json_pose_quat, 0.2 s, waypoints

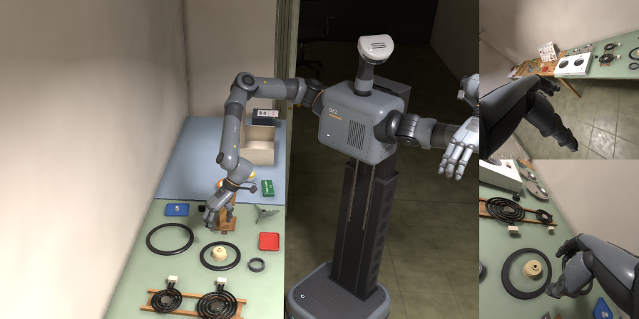R 654 -147 128, 1 0 -100, 99 -17 1, 60, tips 17 8 124, 27 85 125, 6 85 125, -13 40 67. L 340 503 547, 0 0 -100, -100 0 0, 96, tips 17 13 122, 29 -106 123, 6 -107 125, -18 -107 121. Camera 1549 922 1250, -58 -62 -52, -73 68 0
{"right": {"position": [0.654, -0.147, 0.128], "rotation": [0.002, 0.763, 0.646, 0.003], "gripper": 0.060, "thumb": [0.017, 0.008, 0.124], "index": [0.027, 0.085, 0.125], "middle": [0.006, 0.085, 0.125], "ring": [-0.013, 0.040, 0.067]}, "left": {"position": [0.340, 0.503, 0.547], "rotation": [0.000, 0.707, -0.707, 0.000], "gripper": 0.096, "thumb": [0.017, 0.013, 0.122], "index": [0.029, -0.106, 0.123], "middle": [0.006, -0.107, 0.125], "ring": [-0.018, -0.107, 0.121]}}

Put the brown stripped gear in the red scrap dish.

{"right": {"position": [0.626, -0.171, 0.162], "rotation": [0.001, 0.763, 0.646, 0.000]}, "left": {"position": [0.339, 0.503, 0.547]}}
